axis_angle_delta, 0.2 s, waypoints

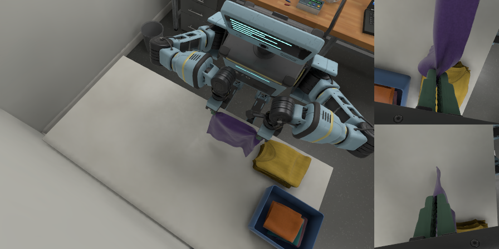R 421 -55 1080, 7 0 -100, -100 1 -7, 4. L 420 161 1078, 5 0 -100, -100 0 -5, 5. Base. Camera 854 73 1898, -35 -22 -91, -54 84 1

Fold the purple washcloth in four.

right position: 0.0 0.0 0.0; rotation: -0.07 -0.22 0.97 0.2; gripper: 0.0
left position: 0.0 0.0 0.0; rotation: -0.01 -0.04 1.00 0.2; gripper: 0.0
base: 0.0 0.0 0.0
